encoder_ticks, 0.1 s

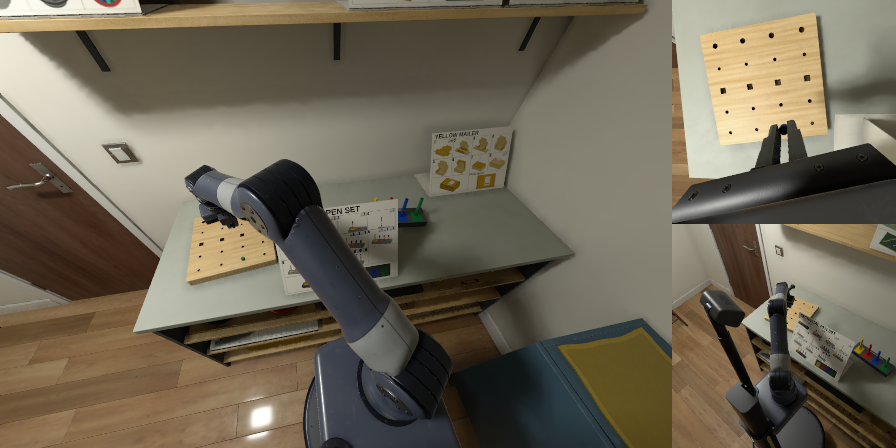R joints -41 54 53 -7 59 28, 560 405 1027, 25 7 -96, 28 -96 0, 12. Torso joints 576. Base. Head -9 49. Camera 18 142 1598, 64 -11 -76, -16 -99 0
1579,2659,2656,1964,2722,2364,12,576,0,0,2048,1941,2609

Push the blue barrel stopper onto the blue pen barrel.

1634,2626,2716,1970,2691,2333,0,576,0,0,2048,1941,2609
